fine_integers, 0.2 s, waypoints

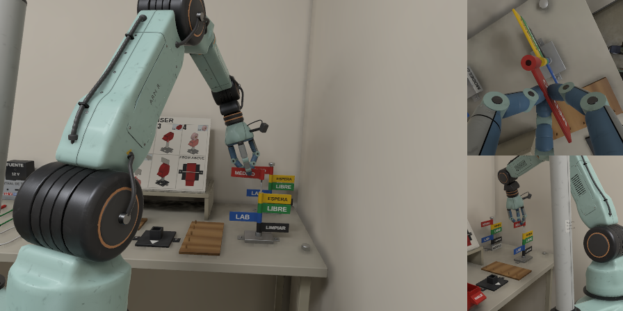R 520 74 222, 14 -29 -95, -88 40 -25, 0, tips 0 -7 145, 9 6 147, -5 2 145. Base. Camera -239 -379 407, 82 55 -16, 56 -83 4
52008,7431,22179,16246,-25939,5056,0,0,-686,14476,878,556,14654,-524,155,14528,0,0,0

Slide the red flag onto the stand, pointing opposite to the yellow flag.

51954,7515,21579,16242,-25937,5057,2329,0,1323,13139,-1940,-1157,12303,2017,-1141,12306,-10,9,0
